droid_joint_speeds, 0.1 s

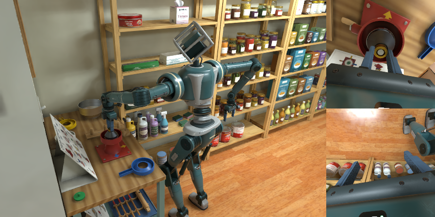R joints 73 129 -147 124 43 -29 17, -4 -449 756, -1 0 -100, 0 100 0, 110. L joints 63 115 -78 115 94 -73 83, 239 542 957, 0 2 -100, -99 12 0, 30. Torso joints 419. Base. Camera -937 1218 1751, 65 -62 -45, -69 -72 0

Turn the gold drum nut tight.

[0.00, 0.00, 0.00, 0.00, 0.00, 0.00, 0.00, 0.00, -0.06, -0.04, 0.05, -0.05, 0.04, -0.04, -1.95, 0.83, -0.001, 0.000, 0.000, 0.00]
